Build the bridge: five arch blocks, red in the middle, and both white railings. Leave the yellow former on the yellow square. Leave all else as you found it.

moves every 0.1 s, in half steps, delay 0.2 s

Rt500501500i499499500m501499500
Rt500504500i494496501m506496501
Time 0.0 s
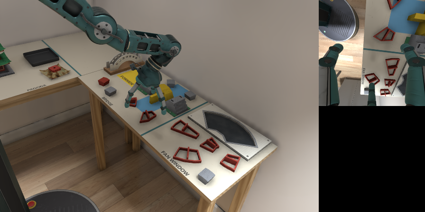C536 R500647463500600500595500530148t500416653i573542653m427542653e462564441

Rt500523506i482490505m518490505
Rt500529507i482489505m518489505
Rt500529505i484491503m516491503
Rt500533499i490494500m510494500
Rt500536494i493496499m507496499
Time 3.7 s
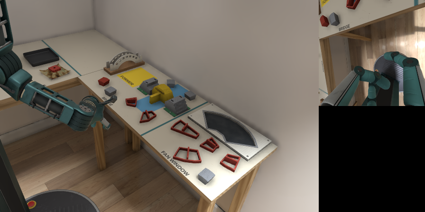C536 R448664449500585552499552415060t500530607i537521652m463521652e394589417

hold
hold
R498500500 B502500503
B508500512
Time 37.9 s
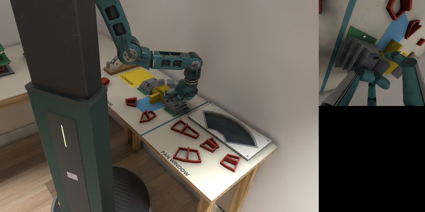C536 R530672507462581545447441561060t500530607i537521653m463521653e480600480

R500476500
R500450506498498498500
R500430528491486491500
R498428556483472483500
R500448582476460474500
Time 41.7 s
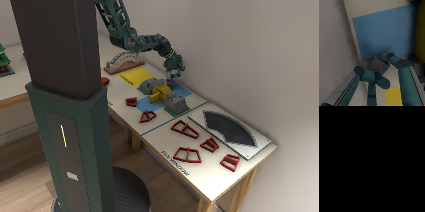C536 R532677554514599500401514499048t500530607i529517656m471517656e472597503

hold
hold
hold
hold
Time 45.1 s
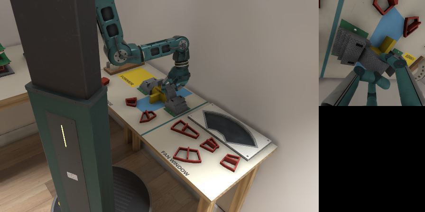C536 R526664512476593529440463571046t500530607i528516658m472516658e468603481

Ri510506499
Ri509505498m490506498
Ri506504498m495503498
Ri502501497m499500497
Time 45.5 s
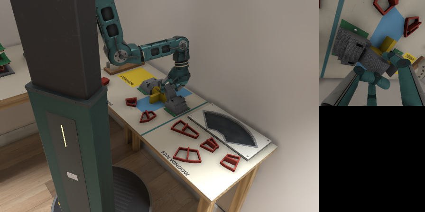C536 R526664512476593529440463571057t500530607i535520657m465520657e468603481

Ri500500497
Rm501499498
hold
Ri500500499m500500499
hold
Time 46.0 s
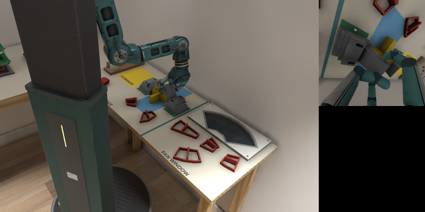C536 R526664512476593528440463571060t500530607i537521653m464521654e468603481

hold
hold
R498478500500498500500
R492458503
R465452517500496500500
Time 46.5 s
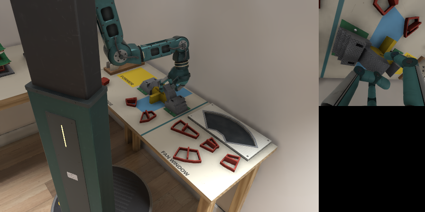C536 R526664512476593528440463571060t500530607i537521653m463521653e468603481

R432464529500494502500
R405480539500490502500
R391492544502488502500
R387500548502488502500
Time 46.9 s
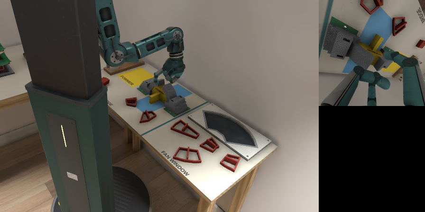C536 R517655516475593527438463569060t500530607i537521653m463521653e464604481

R389500548502488502500
R389500546502488502500
R389500546502488504500
R389502548502488504500
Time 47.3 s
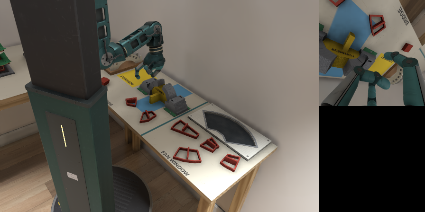C536 R494655525473593526432463563060t500530607i537521653m463521653e453605475

R389502548502488504500
R387502548502488504500
R387502548502490504500
R389506548502490504500
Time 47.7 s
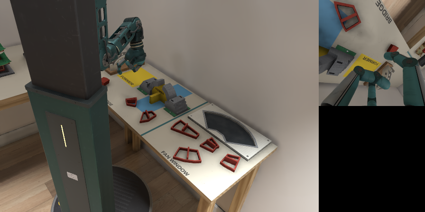C536 R471655535470592524427462557060t500530607i537521653m463521653e451605471

R397514547502490502500
R415536538500490502500
R438558529500492504500
R465562517
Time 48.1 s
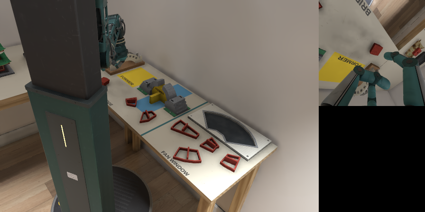C536 R449657544468592523424461551060t500530607i537521653m463521653e452605474

R485550509
R496528502
hold
hold
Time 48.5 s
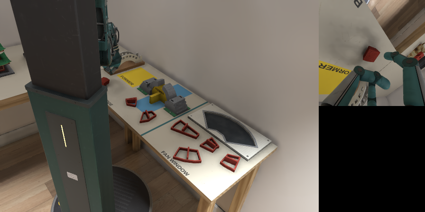C536 R443668547466591521423460549060t500530607i537521653m463521653e452605477

hold
hold
hold
R500518500
R500534500
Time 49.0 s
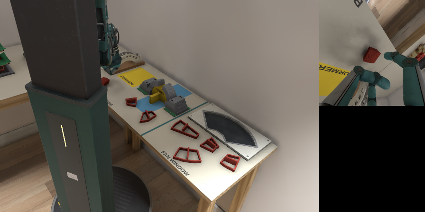C536 R443668547466591522423459549060t500530607i537521653m463521653e452605477

R500540500
R502538500
R502534500
R500530500
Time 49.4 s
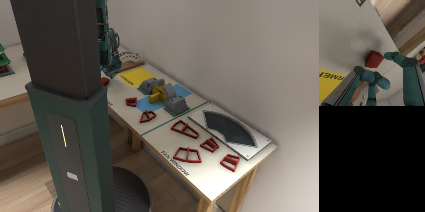C536 R443675547466591522423459549060t500530607i537521653m463521653e452605478

R500518500
hold
hold
hold
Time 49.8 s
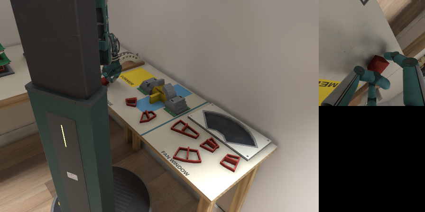C536 R443680547465591522423459549060t500529607i537521653m463521653e452605479

Ri490494502m511493501
Ri492496503m508496503
Ri492496503m508495503
Ri490494501m510494501
Ri488493499m512493499
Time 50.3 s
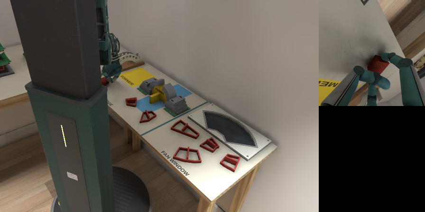C536 R443680547466591522423459549049t500530607i530518655m470517655e452605479

Ri486492498m514492497
Ri486492497m514492497
R500502500
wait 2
R500478500
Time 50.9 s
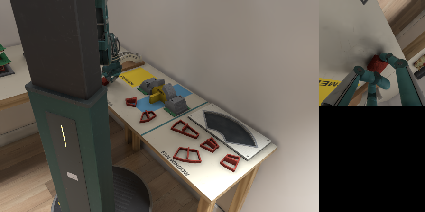C536 R443679547465591522423459549045t500530607i528516658m473516658e452605479

R504452500
R516426495
R535416485500504500500
R564426475500508500500
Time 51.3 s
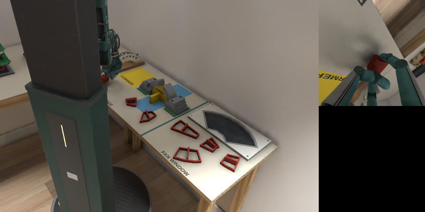C536 R443673547466591522423459549045t500530607i528516658m473516658e452605478

R590444468500510500500
R610464462500512500500
R617478460500514498500
R619486457500514498500
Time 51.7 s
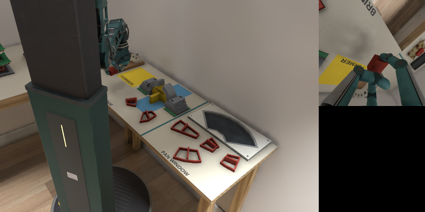C536 R458659542467591524426459553045t500530607i528516658m473516658e452605473

R619486457500514498500
R621484457500514498500
R621484457498514498500
R621486457498514498500
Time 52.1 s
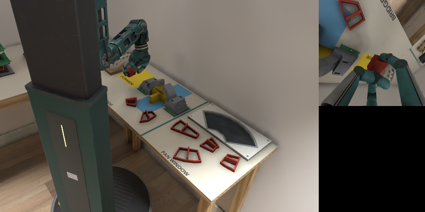C536 R481656533469591528432459560045t500530607i528516658m473516658e451605472

R621486457500512498500
R615486460500512498500
R606490462498512500500
R576506472498510500500
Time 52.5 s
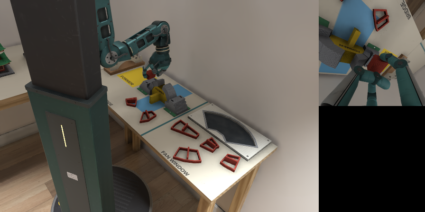C536 R506652524472591530437459566045t500530607i528516658m473516658e458605479

R545520485
R518518495500502498500
hold
R500502498
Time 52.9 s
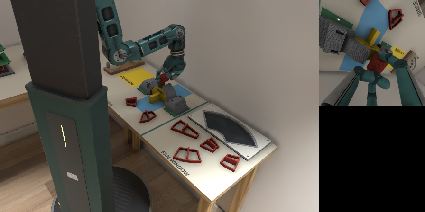C536 R519654519473591531441459570045t500530607i528516658m473516658e467603482

hold
R500500500
hold
hold
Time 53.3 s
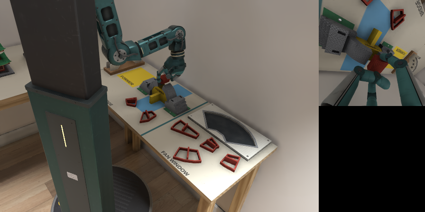C536 R520655519474591531441459570045t500530607i528516658m473516658e467603482

R500500500
R500502500
R500510500498500498500
R500520500
R500524500498500498500
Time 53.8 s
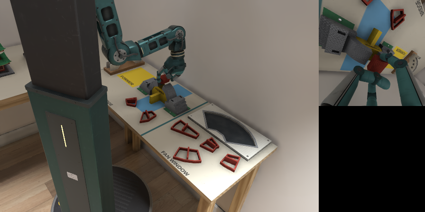C536 R520655519474591531441459570045t500530607i528516658m473516658e467603482

R500522500
R500518500
R500516500
R500510500
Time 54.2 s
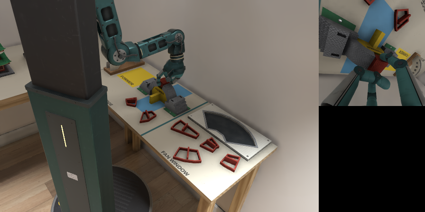C536 R520659519475592530441461570045t500530607i528516658m473516658e466603482

hold
hold
hold
Ri507504500m492504500
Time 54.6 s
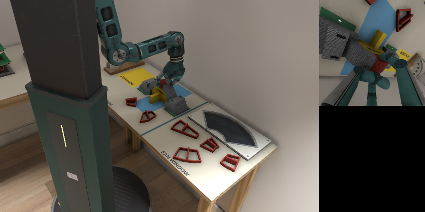C536 R520661519475592530441461570045t500530607i528516658m473516658e466603482

Ri512507500m488507500
Ri512507499m489507499
Ri508504498m491505498
Ri501501497m498501497
Ri499499497m500500497
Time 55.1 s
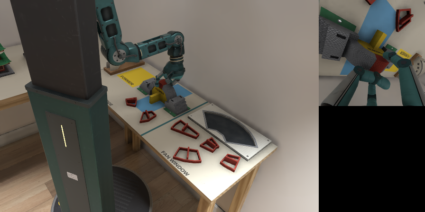C536 R520661519475592530441461570060t500530607i537521658m464521658e466603482

Ri498499497m502499497
hold
hold
Rm500500499
hold
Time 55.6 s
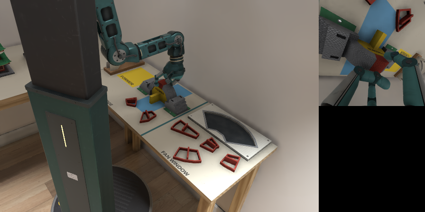C536 R520661519475592530441461570060t500530607i537521653m463521653e466603482

hold
R500482500
R500464500
R500456500
R500462500
R500476500
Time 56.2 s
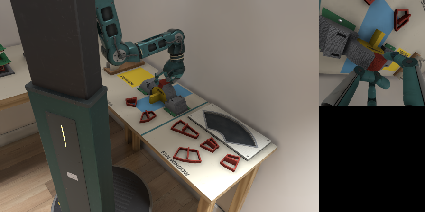C536 R520658519475592530441461570060t500530607i537521653m463521652e466603482

R500490500
hold
hold
R491486511498496498500t500488519i497498499m502499500
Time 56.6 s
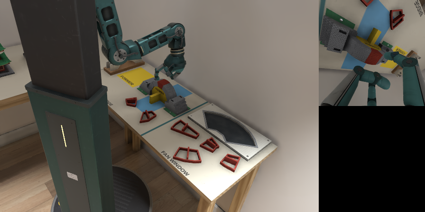C536 R520652519475592530441461570060t500530607i537521653m463521652e467603482

R480474526496490496500t500448545i492495499m507496500
R460478553493482492500t500449541i489494500m510494500
R443490576491474489500i490494500m510494500
R428498593491468485500t500487505i490494500m510494500
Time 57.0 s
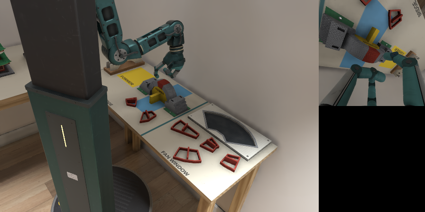C536 R518650521475593528438463569046t500514630i534520652m465520652e466603483

R425500600493464484500t500499500i499499499m502499499
R425500600493464484500t500501500i496497500m505497500
R427500599493464482500t500499500
R425500600495464482500
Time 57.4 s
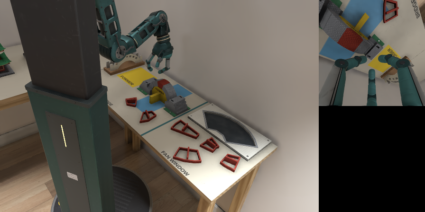C536 R505649538480597517422474556035t500477652i523513652m476514652e463603488

R425500598497464482500
R425500598499466482500
R425500598499466482500
R423500598499464482500
